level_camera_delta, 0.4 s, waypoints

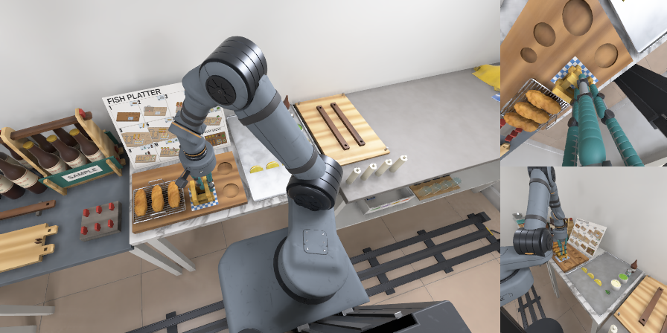R -153 709 385, 1 100 0, 96 -1 28, 25. Base. Camera 802, 0 84 55, 100 0 0

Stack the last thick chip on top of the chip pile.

R500508500500500500496
